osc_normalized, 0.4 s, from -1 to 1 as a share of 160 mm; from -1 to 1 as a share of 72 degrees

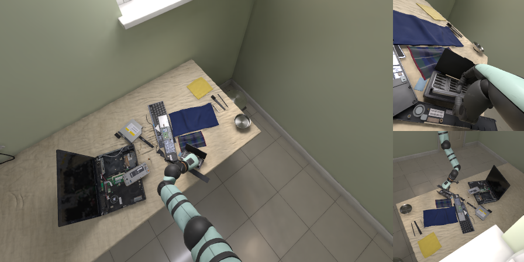R 416 -113 784, 0 0 -100, 12 -99 0, 0, tips 15 35 108, 21 53 110, 5 45 64, -12 42 58, -28 39 52. Base. Camera 246 -34 1726, 30 -22 -93, -59 -81 0

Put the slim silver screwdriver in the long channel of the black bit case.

[0.000, 0.005, -0.053, 0.000, -0.001, -0.020, 1.00, 0.000, 0.000, 0.000, 0.000, 0.000, 0.000, 0.000, 0.000, 0.000, 0.000, 0.000, 0.000, 0.000, 0.000, 0.000, 0.000, 0.000, 0.000]
